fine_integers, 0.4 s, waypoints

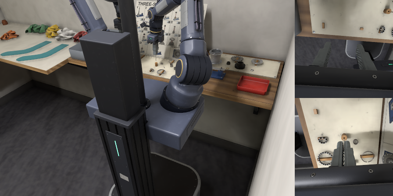R 393 159 934, 0 10 -99, 100 0 0, 2. L 324 297 1017, 0 0 -100, 0 -100 0, 50. Base. Camera -661 -476 1501, 67 46 -58, 51 -86 -9
39298,15925,93441,-21686,-21643,-1075,166,32431,29729,101678,31387,-36,25,5019,0,0,0

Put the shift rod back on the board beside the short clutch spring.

39252,16012,93078,-21624,-21712,-1059,0,32428,29732,101674,31382,-37,21,5019,7,3,1
